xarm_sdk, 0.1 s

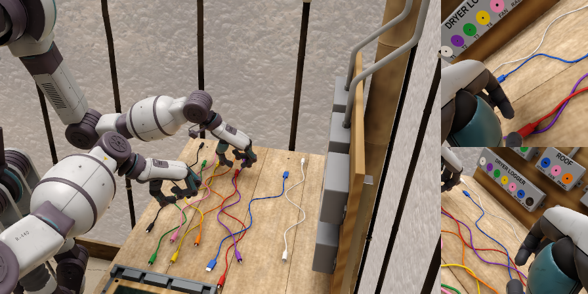R 485 -100 119, 25 5 -97, 95 20 26, 11, tips 24 36 133, 26 81 135, 8 55 93. L 641 198 31, 8 9 -99, -99 15 -7, 11, tips 24 -36 133, 26 -80 135, 9 -54 93. Base. Camera 602 -1046 872, -1 85 -52, 100 2 0
right.set_servo_cartesian([484.7, -100.5, 118.6, 164.9, -0.1, 101.7])
right.set_gripper_position(82)
right.move_thumb(24.2, 35.7, 133.4)
right.move_index(25.8, 80.6, 135.5)
right.move_middle(8.4, 54.6, 93.0)
left.set_servo_cartesian([640.9, 197.8, 31.4, -176.1, 6.0, -98.4])
left.set_gripper_position(79)
left.move_thumb(24.1, -35.8, 133.2)
left.move_index(25.9, -80.4, 135.1)
left.move_middle(8.6, -54.0, 92.7)
base.move(0.0, 0.0, 0.0)

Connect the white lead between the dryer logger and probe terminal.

right.set_servo_cartesian([484.5, -100.3, 118.2, 165.0, -0.1, 101.7])
right.set_gripper_position(81)
right.move_thumb(24.1, 35.7, 133.4)
right.move_index(26.4, 80.7, 135.2)
left.set_servo_cartesian([641.8, 208.0, 43.7, -176.4, 6.0, -98.5])
left.set_gripper_position(82)
left.move_thumb(24.2, -35.9, 133.2)
left.move_index(25.9, -80.7, 134.9)
left.move_middle(8.6, -54.0, 92.9)
base.move(0.1, 0.0, 0.0)
